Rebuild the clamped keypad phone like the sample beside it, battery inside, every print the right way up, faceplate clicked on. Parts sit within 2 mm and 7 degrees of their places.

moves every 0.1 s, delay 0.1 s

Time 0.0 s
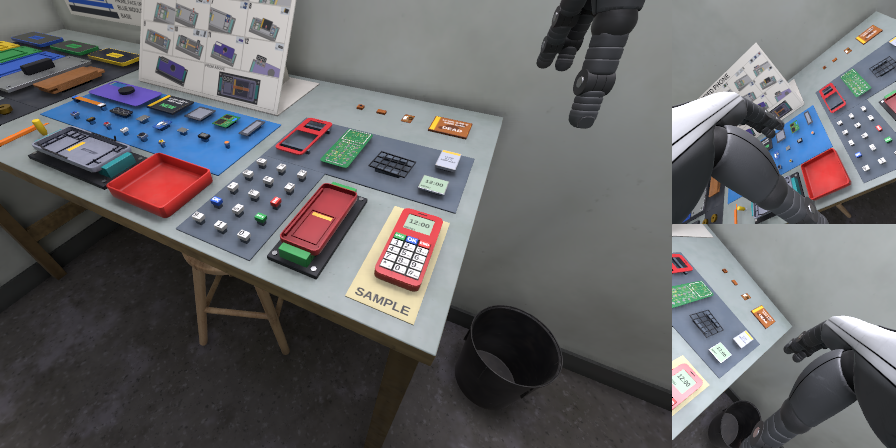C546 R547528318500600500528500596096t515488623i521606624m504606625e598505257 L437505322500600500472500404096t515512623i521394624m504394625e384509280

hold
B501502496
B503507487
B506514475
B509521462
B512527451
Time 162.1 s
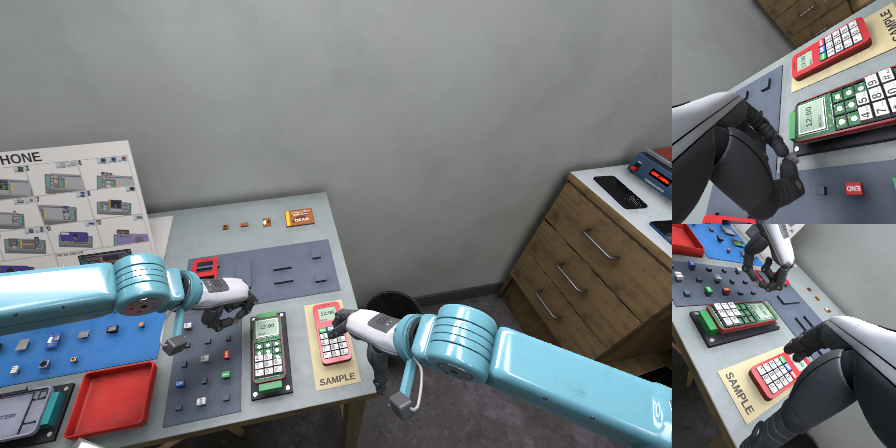C545 R507638305483598493437494577096t515488623i521606624m504606625e595590256 L450648327494600498427495432000t518466607i519444608m506456563e378569277

L511497492500480503500e508515500
L511498492499480502500
L511499492499481502500
L511501491498481502500
L511500492498481502500
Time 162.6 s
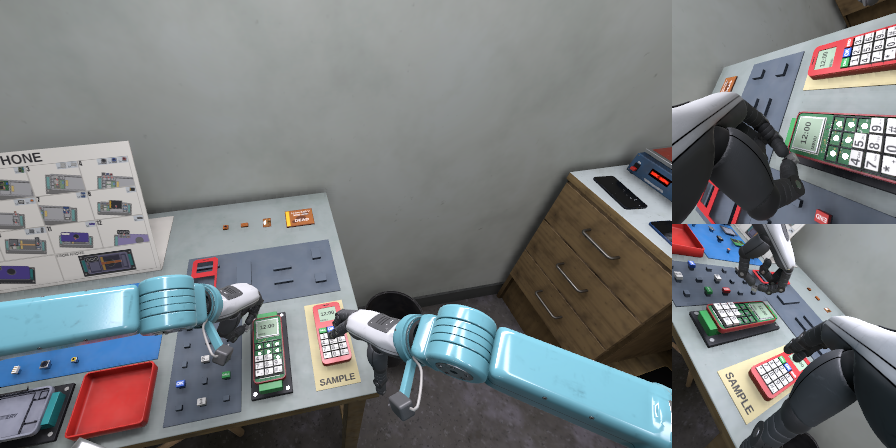C545 R508637307483598493437494577096t515488623i521606624m504606625e597588258 L457646324491599494459491409001t518466607i519444608m506456563e386579279

L511500491498481502500
L510502491498481502500
L510503491498481502500
L510503491498481502500
L510505492498481501500
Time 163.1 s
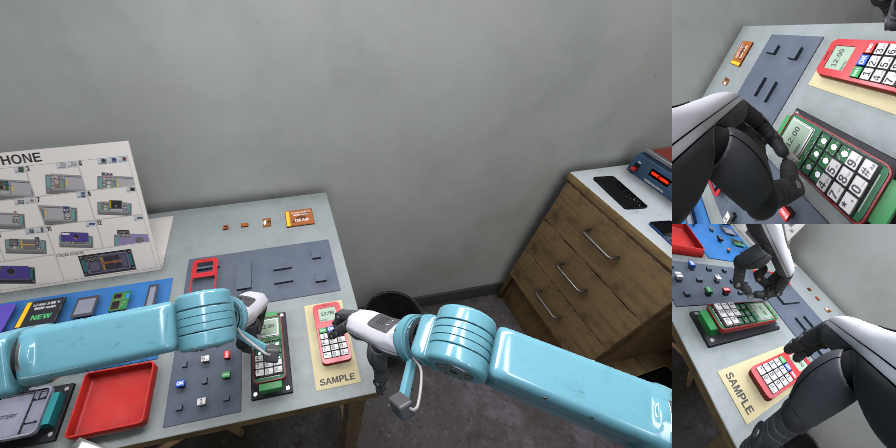C545 R508637307483598493437494577096t515488623i521606624m504606625e597588258 L462646320492599488490487401001t518466607i519444608m506456563e394589279

L509506493498481501500
L507506495498483501500
L504506497498486501500
L501504499499492501500
hold
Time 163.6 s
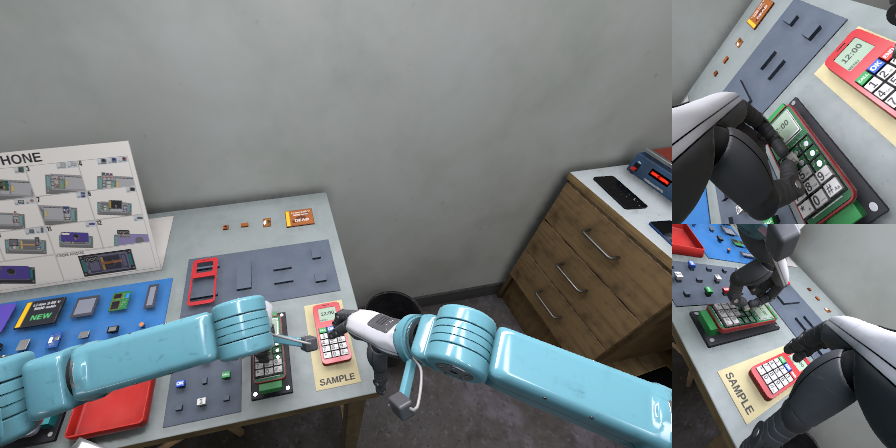C545 R508637307483598493437494577096t515488623i521606624m504606625e597588258 L467649316495598482522483404001t518466607i519444608m506456563e405598277

hold
L500504500499501500500
L500506500499501499500
L500506500
hold
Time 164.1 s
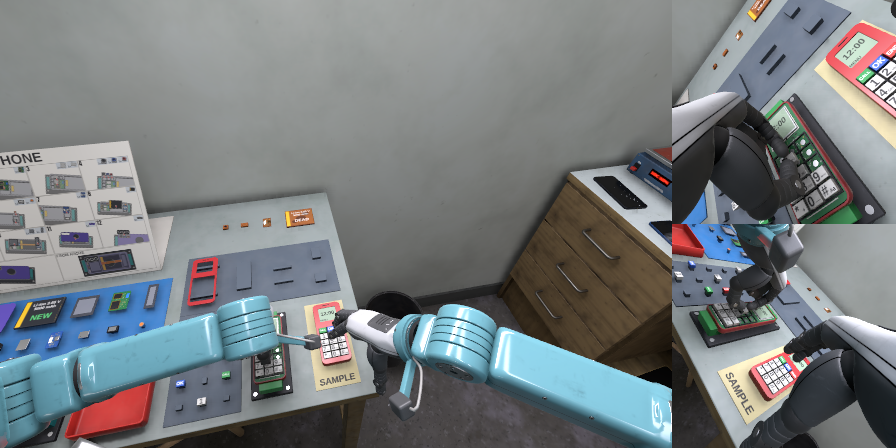C545 R508637307483598493437494577096t515488623i521606624m504606625e597588258 L467651316495598481523482404001t518466607i519444608m506456563e405599277

L500502501
L501501501
hold
hold
hold
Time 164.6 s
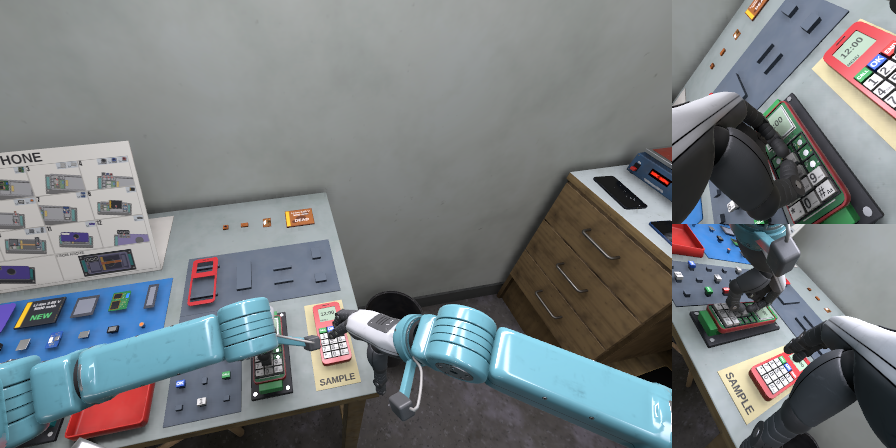C545 R508637307483598493437494577096t515488623i521606624m504606625e597588258 L467652317496598481523482404001t518466607i519444608m506456563e405599277

Li501504498m500499500
Lt500498499i500502499m500499500
Lt500501500i500499500m500501500
Lt500502500m500501500
L500501500t500502500i500498500
Li499496500m500500503e499498504
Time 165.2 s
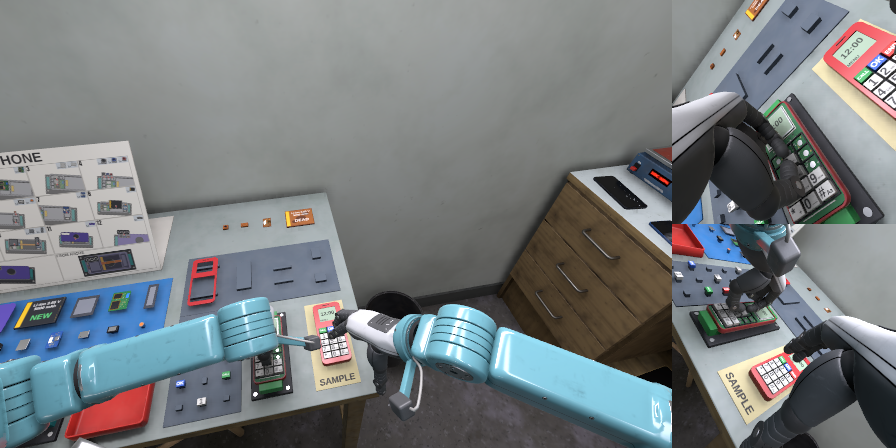C545 R508637307483598493437494577096t515488623i521606624m504606625e597588258 L467652317496598481523482404002t518467607i519444608m506456563e405599277

Lt500500499i499496500m500500506
Lt500499500m500500506
Li500498500m500500505
L499497500i500498500m500500502
L497493500i500499500
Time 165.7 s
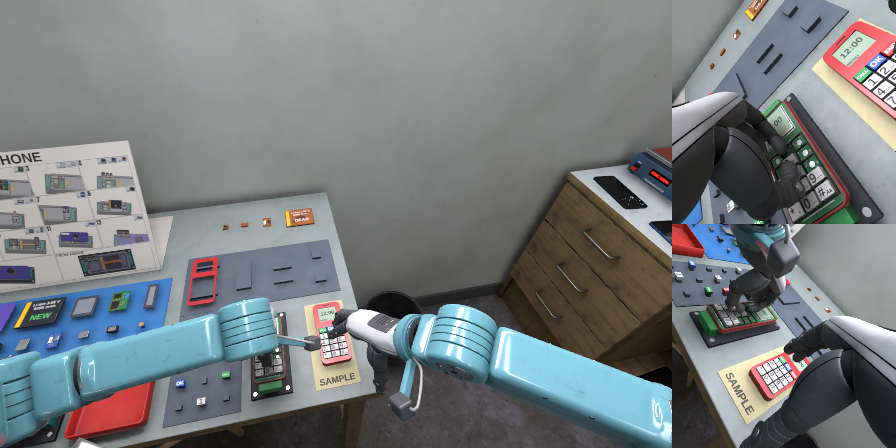C545 R507639305483598493437494577096t515488623i521606624m504606625e595590256 L465653314496598481523482404004t518467607i518439608m506456569e404600276

L489489499501501500500m500500502
L480487497503501499500i500501500
L469490496505500499500m500500502
L462495495506500499500m500500502
L459500494506501499500m500500502
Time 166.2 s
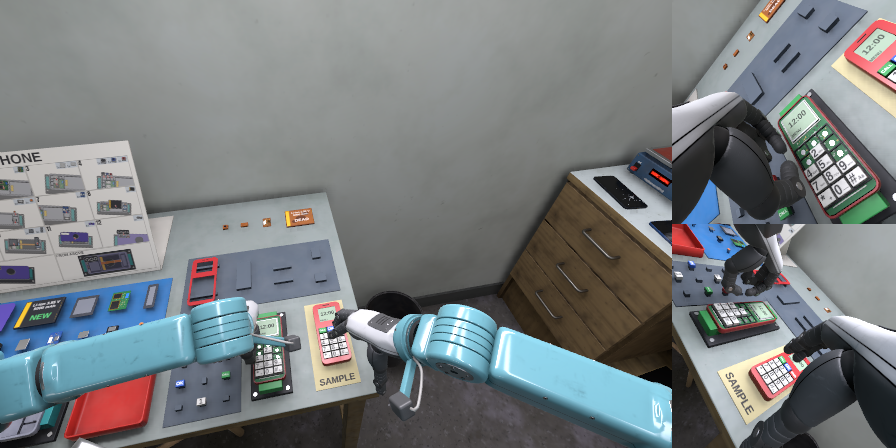C545 R507639305483598493437494577096t515488623i521606624m504606625e595590256 L457648314496599485522486404004t518467607i518439608m506456572e395595273

L459503494507501498500
L463506495507501498500
L469507496506501499500
L479508497505501499500
L489507498505500499500
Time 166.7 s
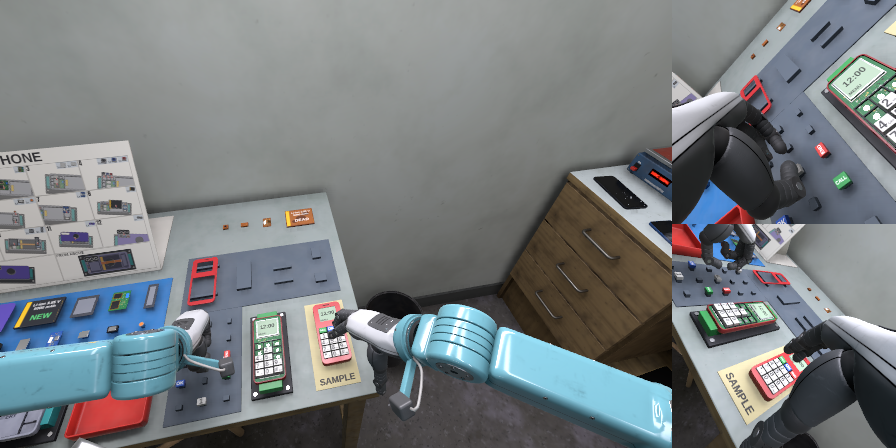C545 R507639305483598493437494577096t515488623i521606624m504606625e595590256 L438650311499600497520497402004t518467607i518439608m506457574e377578265

L496504499
L499501499501500500500
L500500500
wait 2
L500503502t500502500i500499500
L501507503
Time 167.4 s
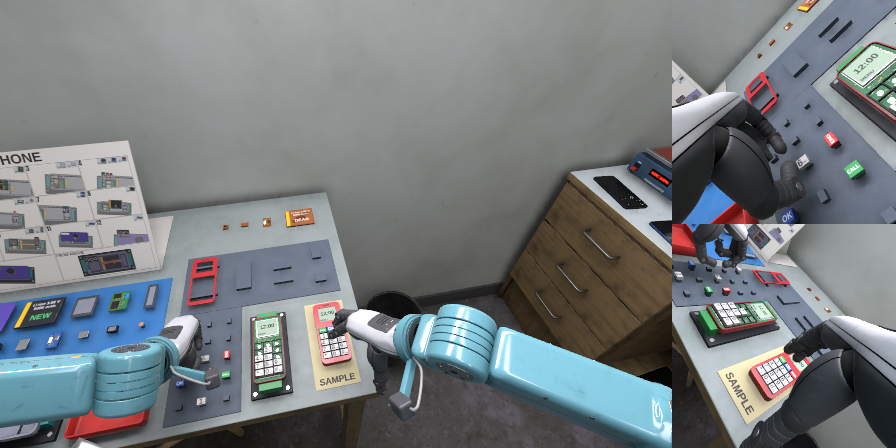C545 R507639305483598493437494577096t515488623i521606624m504606625e595590256 L435652311500600501520501402004t518467607i518439608m506457574e376575264

L501508502500501500500
L501508502
L501508501
L501508501
L500507501
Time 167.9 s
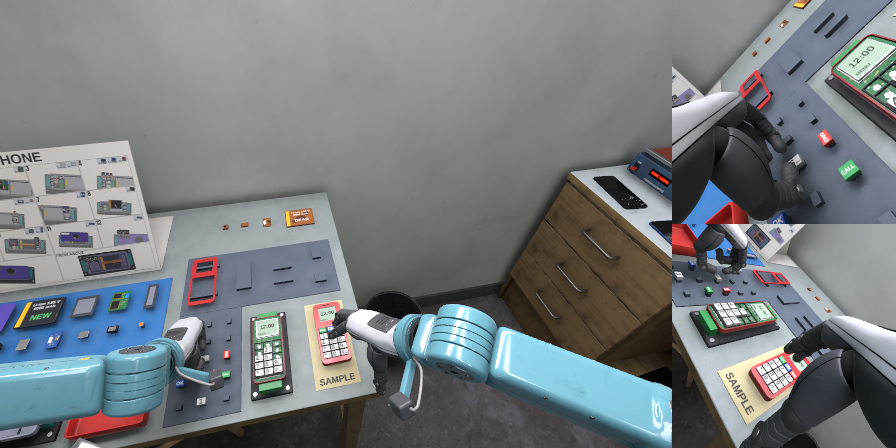C545 R507639305483598493437494577096t515488623i521606624m504606625e595590256 L435656312500600501519501402006t518468607i518438608m506456574e377578263

L500506500
hold
L500501500
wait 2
Lt500495500i500505500
hold
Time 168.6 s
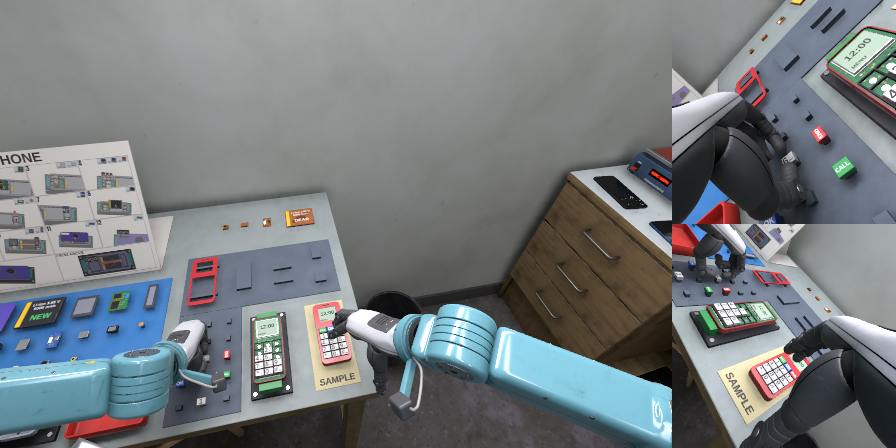C545 R507639305483598493437494577096t515488623i521606624m504606625e595590256 L435658312500600501519501402006t518468607i518438608m506456574e378580263

Li501505500
Li501505500
Lt500502499i500501499
Lt500500498i500502498m500500499
Lt500497497i500504497m500500497
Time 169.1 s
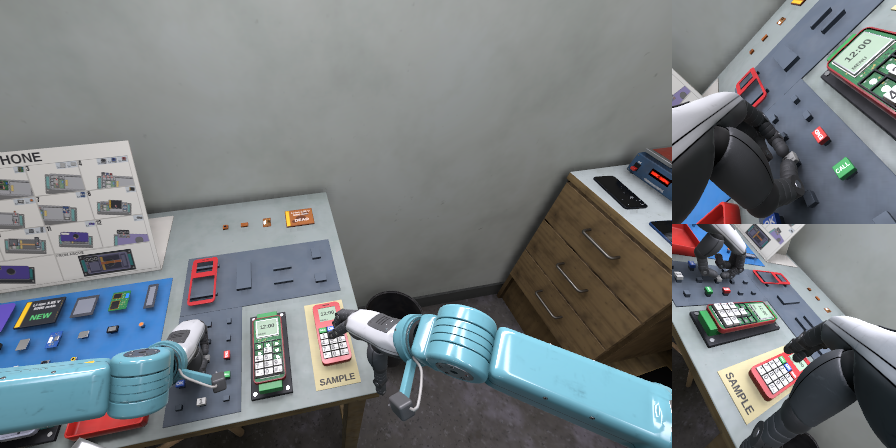C545 R507639305483598493437494577096t515488623i521606624m504606625e595590256 L435658312500600501519501402001t518466607i519444608m506456574e378580263

Li501504498
L500498500t501494498i501505498m500500497
L501494500m500500497
L505488500499500499500i501506498m500500497
L512481500498500498500m500500497e500496508
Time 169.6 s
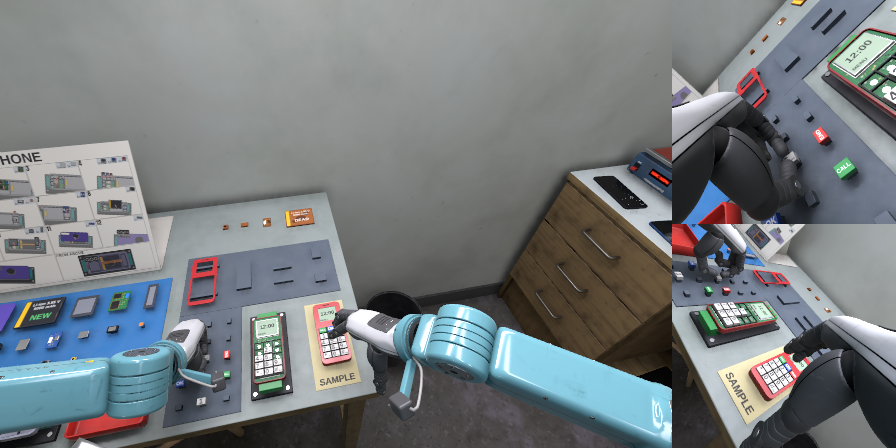C545 R507639305483598493437494577096t515488623i521606624m504606625e595590256 L435657312500600501519501402000t518465606i519444608m507456570e378579263

L521480500497499497500e505503509
L530483500497499496500m500500497
L535487500496499495500
L537492500496499495500m500500497
L538496501496499496500
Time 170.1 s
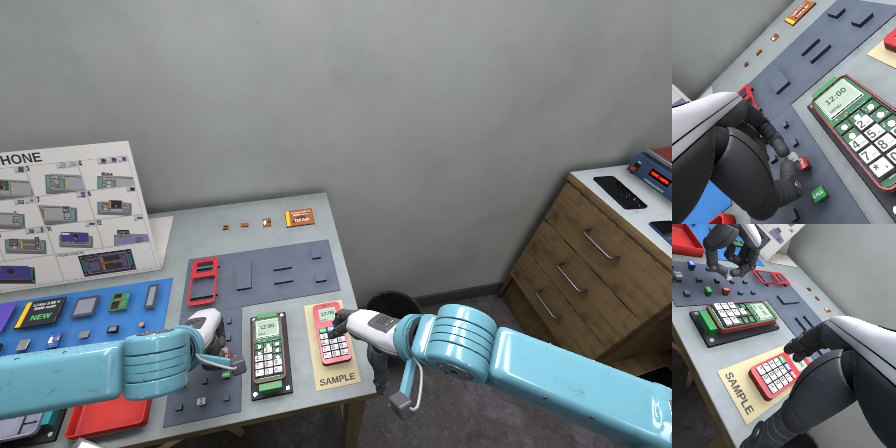C545 R508637307483598493437494577096t515488623i521606624m504606625e597588258 L449647314506600496521495402000t518466607i519444608m507456565e383582269

L538500500496499496500
L536504500496499495500m500499499
L531508500496499495500
L522508500496499495500e516512505
L512507500497499496500e507504503
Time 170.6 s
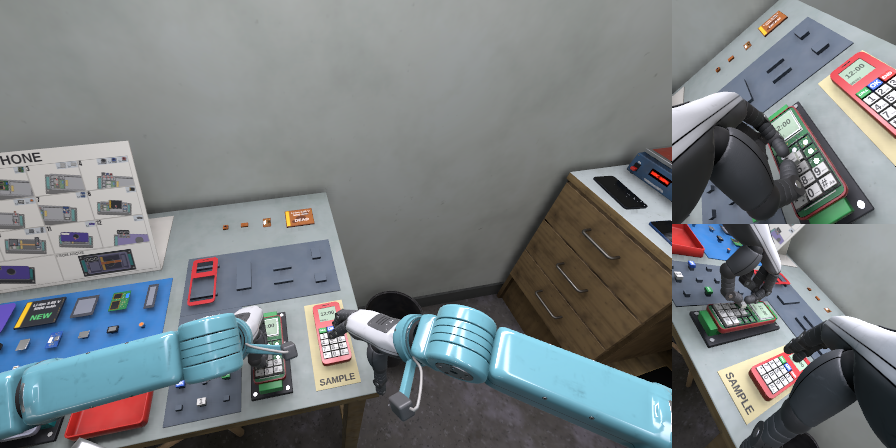C545 R508637307483598493437494577096t515488623i521606624m504606625e597588258 L468647314514598489522486403001t518466607i519444608m507455563e397596271

L504505501498499497500
hold
hold
hold
hold
L499503500502502499500
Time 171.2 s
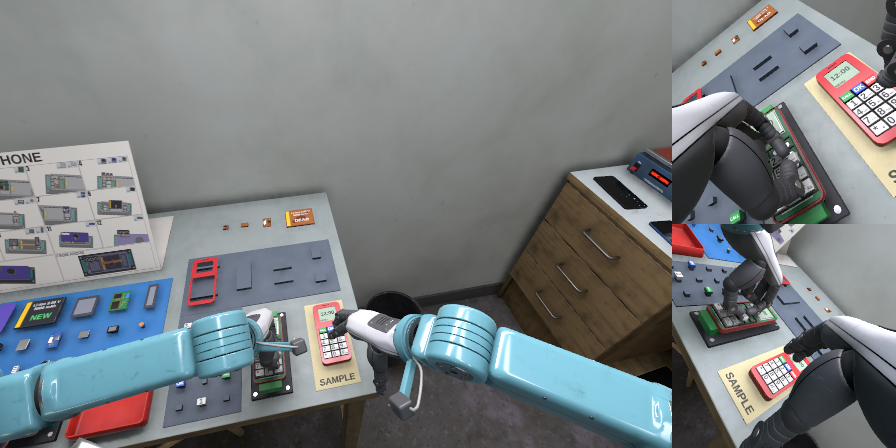C545 R508637307483598493437494577096t515488623i521606624m504606625e597588258 L472650314519597486522482404001t518466607i519444608m507455563e399597272

L499506500503503498500
L499506499502502498500
L499504500501501499500
hold
L499501501
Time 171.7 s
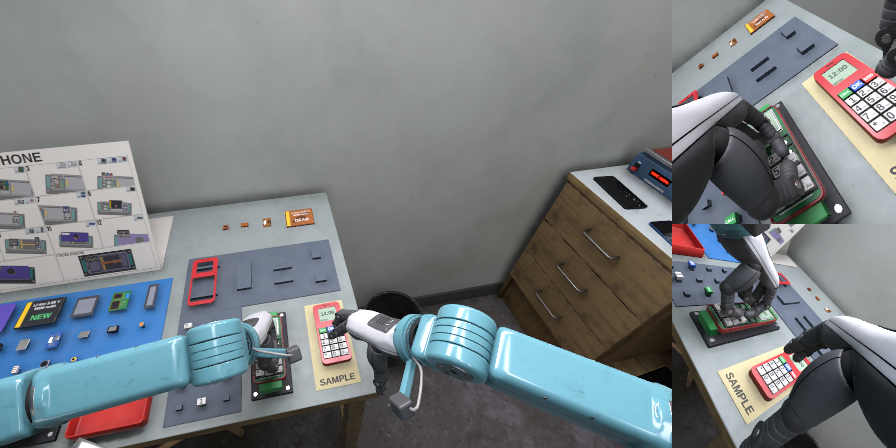C545 R508637307483598493437494577096t515488623i521606624m504606625e597588258 L471652314520597488519484403001t518466607i519444608m507455563e397596271

hold
hold
hold
Lt500495497i500505497
Lt500498499i500502499
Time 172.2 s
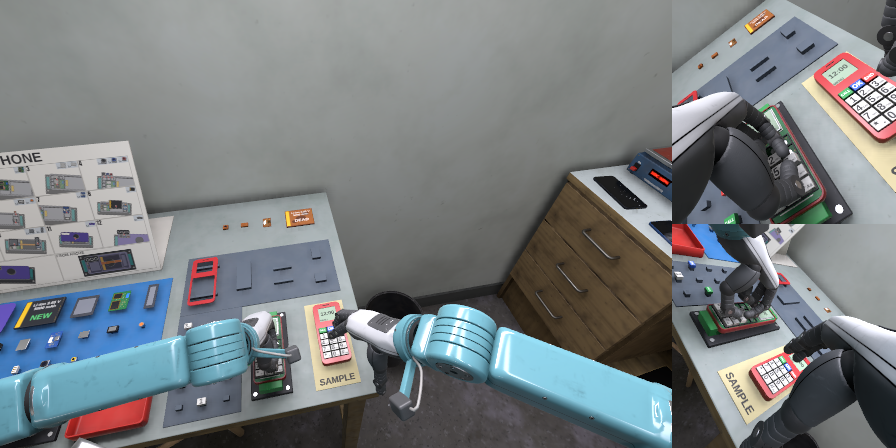C545 R508637307483598493437494577096t515488623i521606624m504606625e597588258 L471652314520597488519484403001t518466607i519445608m507455563e397596271

Lt501500500i500499500
Lt500501500
Lt500502500i500497500
Lt500503500i500497500
Lt500501500i500496500m500501505
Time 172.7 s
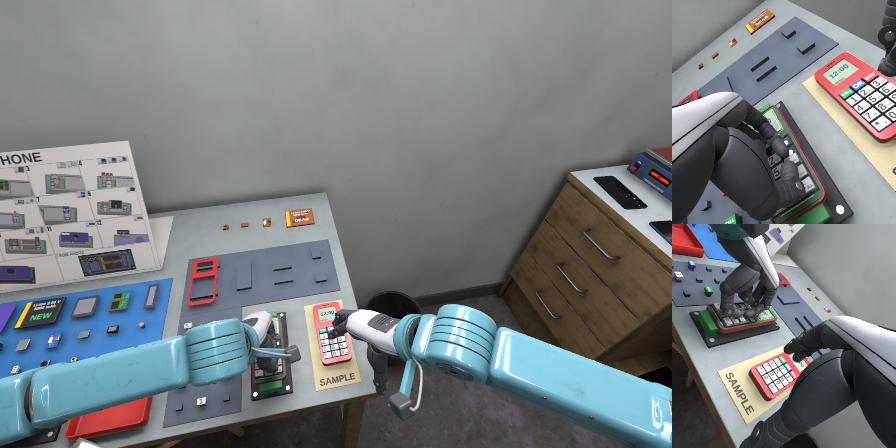C545 R508637307483598493437494577096t515488623i521606624m504606625e597588258 L471652314520597488519484403003t518467607i519443608m507455563e397596271

Lt500499500m500501506
Lm500500506
L500498499i499499500m500500506
L499494498m500500505
L492490495501500501500
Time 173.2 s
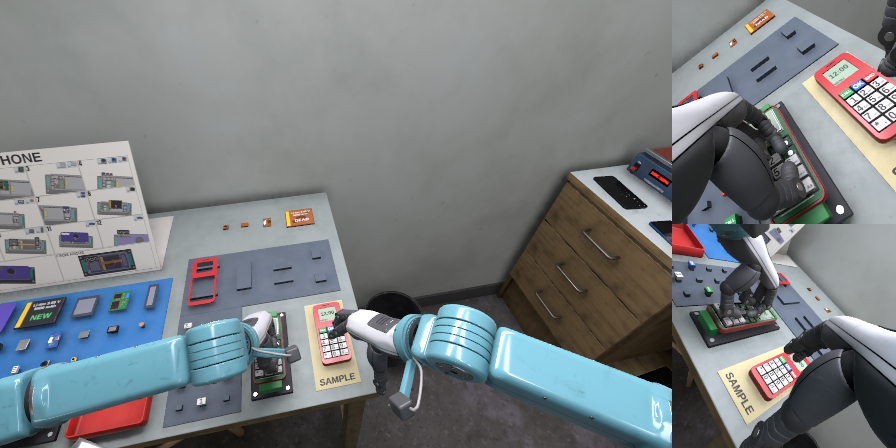C545 R508637307483598493437494577096t515488623i521606624m504606625e597588258 L471652314520597488519484403004t518467607i518439608m507456570e397596271

L484487490502500503500
L477488485502500504500m500500501
L472492481503500505500
L469497480503501505500
L469500479503501505500
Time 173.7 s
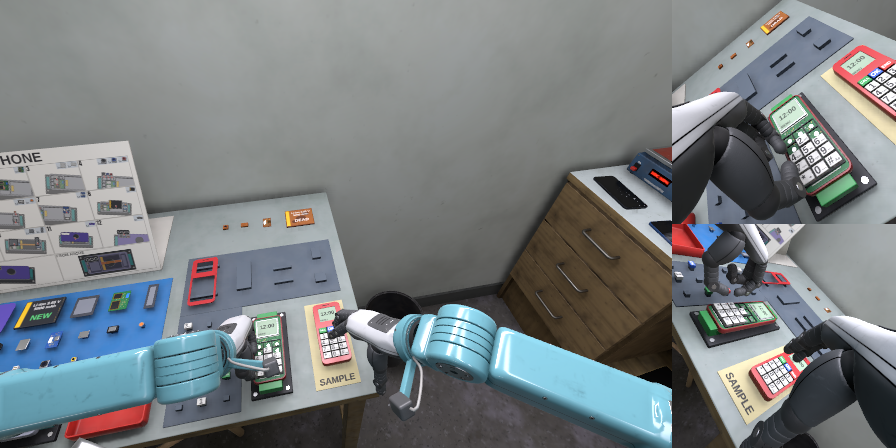C545 R508637307483598493437494577096t515488623i521606624m504606625e597588258 L462646308515599492519489403004t518467607i518439608m507456574e389590267

L469503479503500505500
L469505479503500506500e481476492
L471507481503501506500
L475508484503501505500
L483508488503500505500
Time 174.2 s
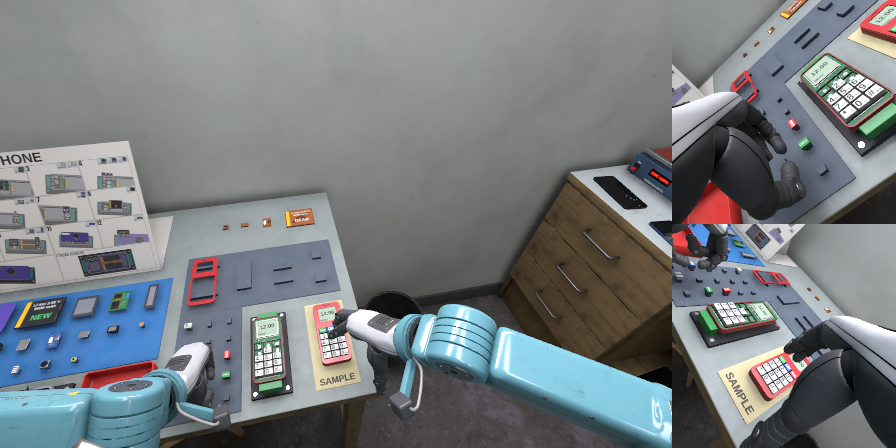C545 R508637307483598493437494577096t515488623i521606624m504606625e597588258 L445648298506600497519496402004t518467607i518439608m507456574e378577262

L491506493503500504500
L497504497
hold
L499500500500500501500
hold
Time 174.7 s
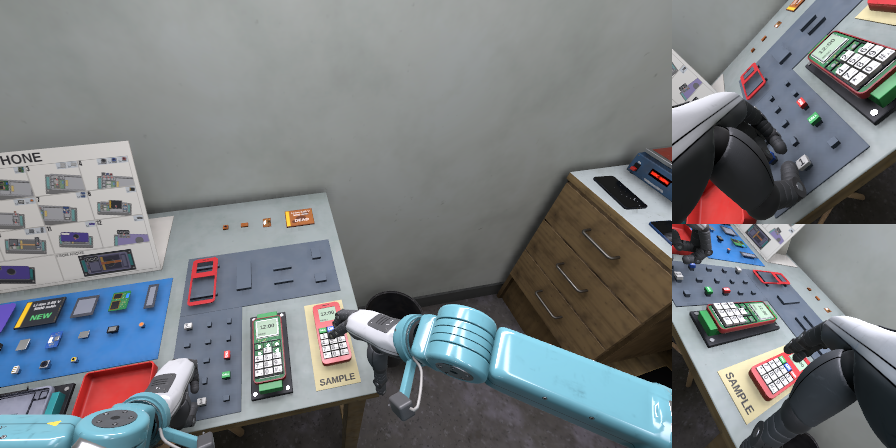C545 R508637307483598493437494577096t515488623i521606624m504606625e597588258 L440651294500600501519501402004t518467607i518439608m507456574e377576260

hold
L501504501t500501500i500499500
L501507503
L501508503
L501508502
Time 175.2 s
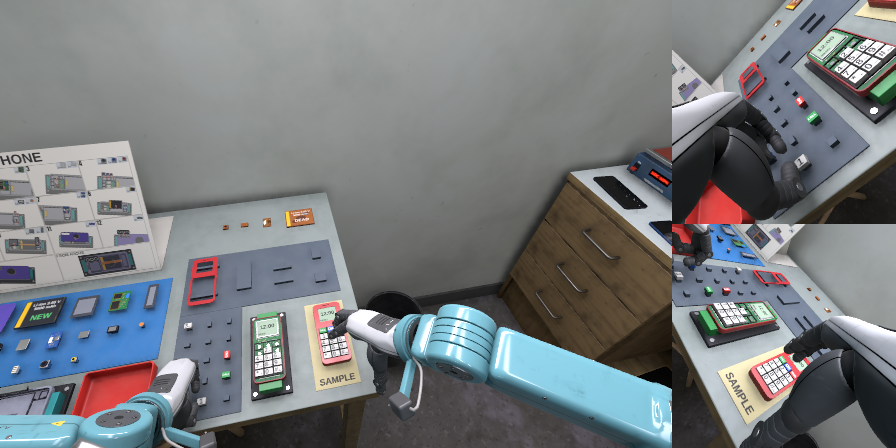C545 R508637307483598493437494577096t515488623i521606624m504606625e597588258 L440652295500600501518501402005t518468607i518438608m507456574e377577259

L501508501
L501508501
L500507501
L500505501
L500503500
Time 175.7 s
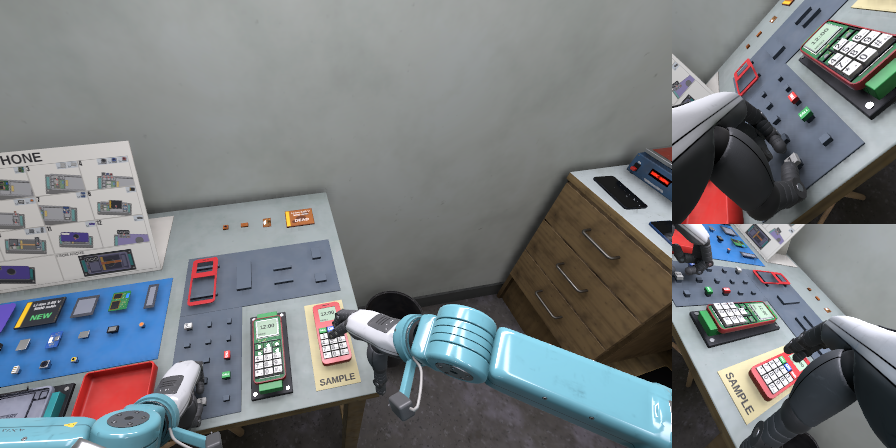C545 R508637307483598493437494577096t515488623i521606624m504606625e597588258 L440656296500600501518501402006t518468607i518438608m507456574e379580259

hold
hold
hold
Lt500495500i501505500
hold
Li501506500
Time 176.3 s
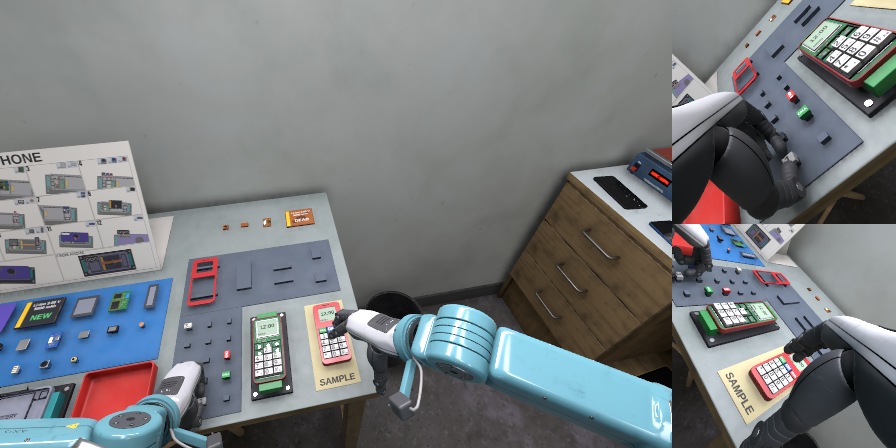C545 R508637307483598493437494577096t515488623i521606624m504606625e597588258 L440657296500600501519501402002t518466607i518440608m507456574e379580259

Li500506500
Lt500502499i500502499
Lt500499497i500503497m500500498
L500499500m500500497
L500495500t500495498i501504498m500500497
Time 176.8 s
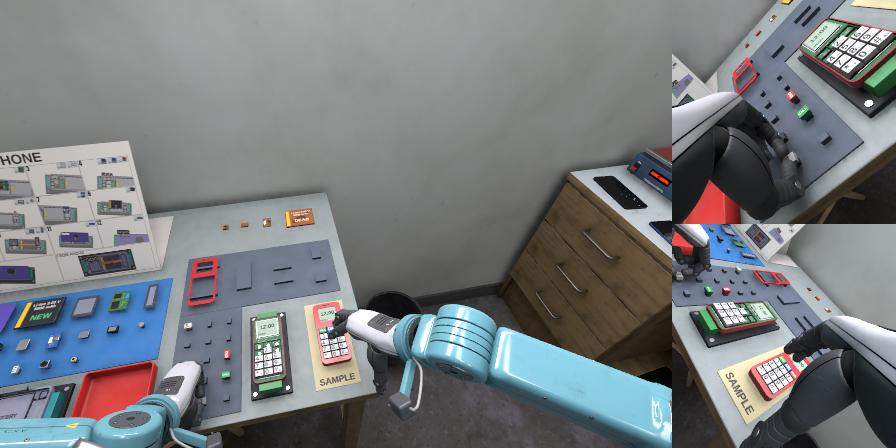C545 R508637307483598493437494577096t515488623i521606624m504606625e597588258 L440657296500600501518501402001t518466606i519444608m507456573e379580259

L504488503499499500500m500500497
L509480508497499501500t501494498i501505498m500500497
L517478516496499501500i501506497m500500497
L526481524495499502500t501494497m500500497
L532487529494498502500e530531522
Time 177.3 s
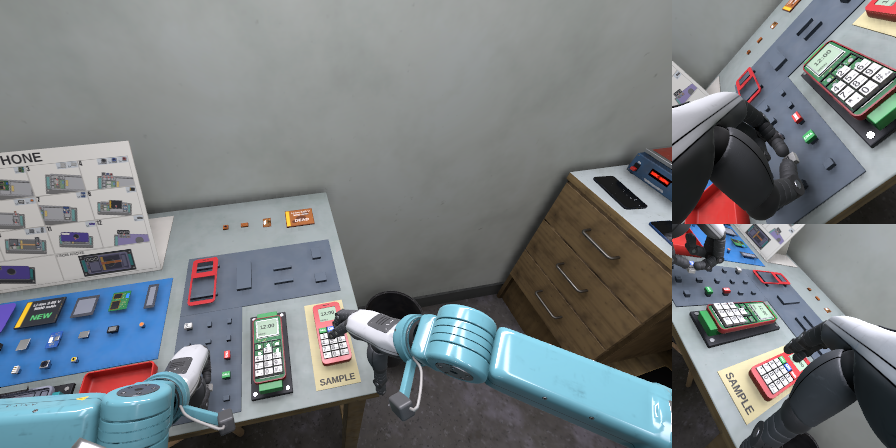C545 R508637307483598493437494577096t515488623i521606624m504606625e597588258 L445649300498600497520497402000t518465607i519444608m507456568e380581261

L535493532493498502500m500500497
L532500529494498502500
L526506524494499501500m500500497
L518508517495499501500
L509507509495499501500
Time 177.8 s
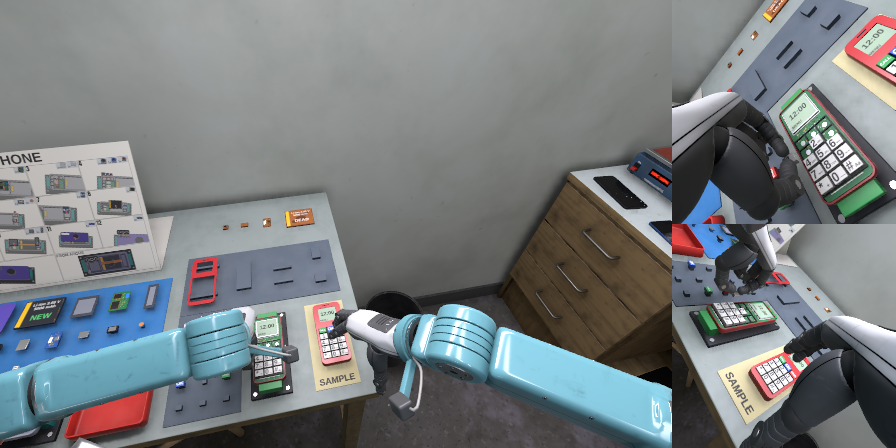C545 R508637307483598493437494577096t515488623i521606624m504606625e597588258 L461648314496599485523487404000t518465607i519444608m507456564e398596272

L503505503497499501500m500499499
L501503501499499500500
hold
L500500500
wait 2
L499503499500501499500
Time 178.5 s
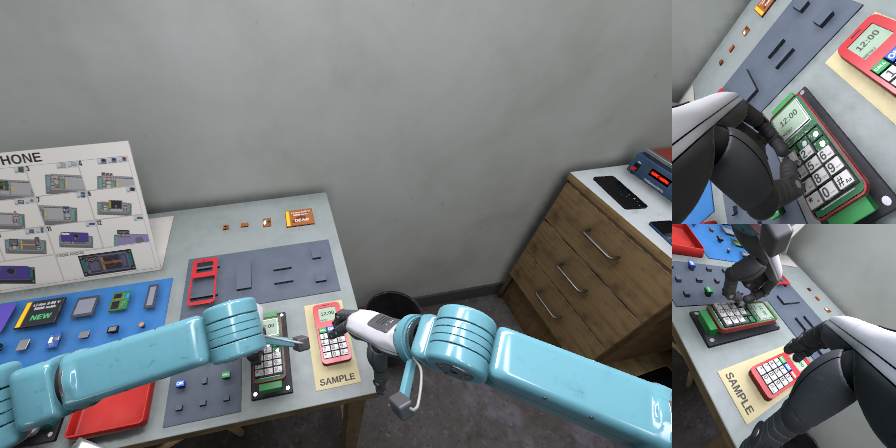C545 R508637307483598493437494577096t515488623i521606624m504606625e597588258 L463649316495598481525483405001t518465607i519444608m507455563e402598275

L499506499501502498500
L499506500
L499504500
L500501501
L501500501
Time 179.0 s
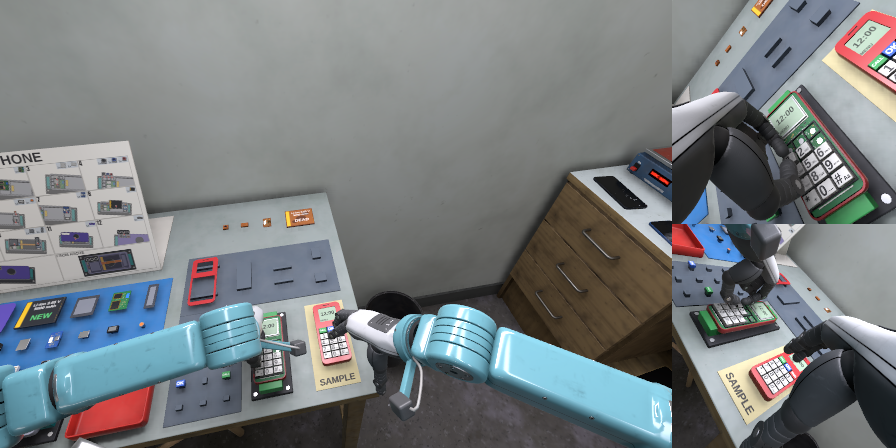C545 R508637307483598493437494577096t515488623i521606624m504606625e597588258 L462652315496598482523484404001t518465607i519444608m507455563e401598273

L501500501
hold
L500501500
hold
hold
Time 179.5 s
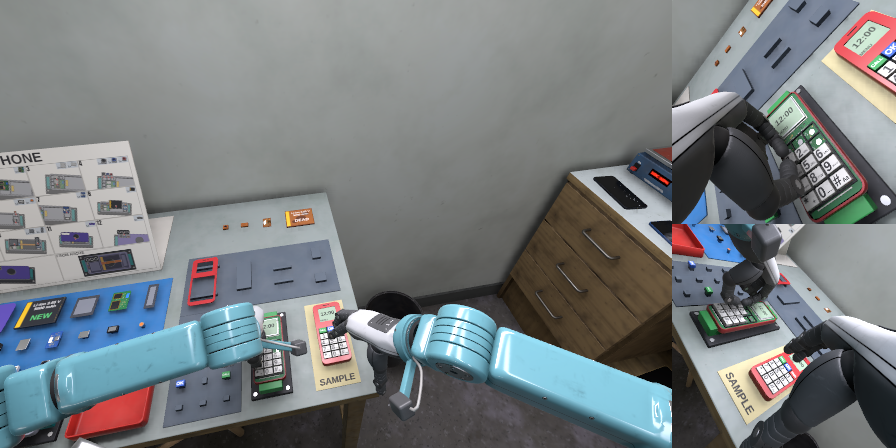C545 R508637307483598493437494577096t515488623i521606624m504606625e597588258 L463652316496598482523484404001t518465607i519444608m507455563e401598274

hold
Lt501495498i501505498
Lt500498499i500502499
Lt500501500i500499500
hold
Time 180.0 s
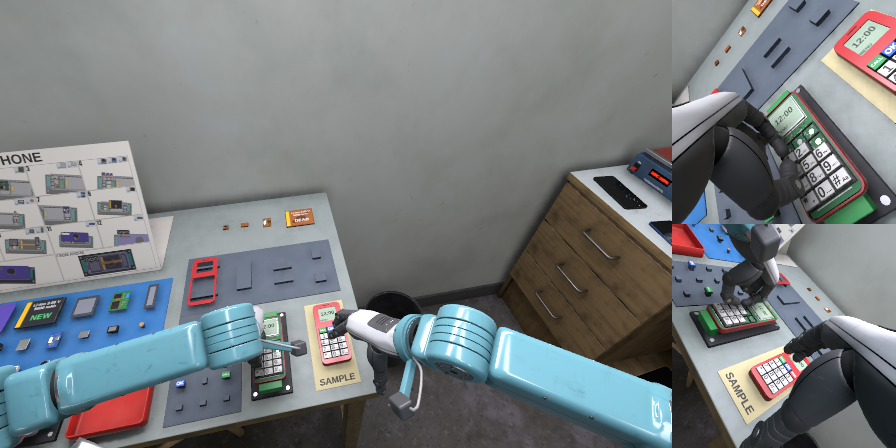C545 R508637307483598493437494577096t515488623i521606624m504606625e597588258 L463652316496598482523484404001t518466607i519444608m507455563e401598273

Lt500502500i500497500
Lt500502500i499496500m500501503
Lt500501500m500501506
Lm500500507
Lm500500506
